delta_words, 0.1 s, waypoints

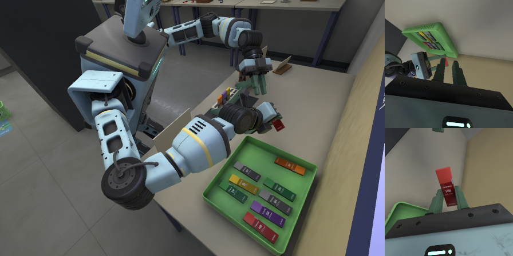R 223 447 435, 72 53 43, 62 -78 -9, 28. L 205 413 556, 8 63 -77, 95 19 25, 18. Base. Camera 582, -10 72 69, 99 13 0

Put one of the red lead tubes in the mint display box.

R right 17 up 15 away 20 tipaway 10 cw 8 tipright 8 close 7 L right 27 up 10 near 37 tipnear 9 ccw 10 tipleft 4 B500500500
